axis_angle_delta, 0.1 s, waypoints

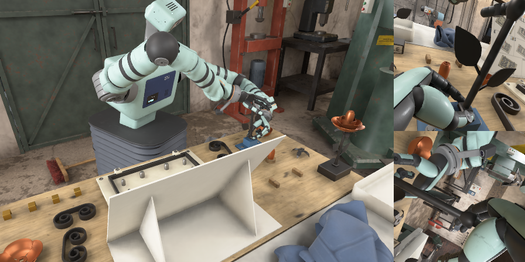R 576 87 172, 91 0 -41, 2 100 3, 48, tips 12 9 105, 18 70 106, 4 68 106. L 534 93 47, -38 -82 -43, -90 43 0, 6, tips 12 -27 104, 13 -53 105, 6 -38 53. Base. Camera 891 -830 576, -49 73 -47, 83 56 1

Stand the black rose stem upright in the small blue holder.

right position: 0.0 0.1 2.0; rotation: 0.25 -0.88 0.41 1.0; gripper: 4.9; thumb: 0.1 -0.1 -0.1; index: 0.0 0.1 0.0; middle: 0.0 0.2 0.0
left position: 0.0 0.0 -0.2; rotation: 0.37 -0.85 0.38 0.5; gripper: 0.0; thumb: 0.0 -0.3 -0.1; index: 0.0 0.2 -0.1; middle: 0.0 0.0 0.0
base: 0.0 -0.1 0.0
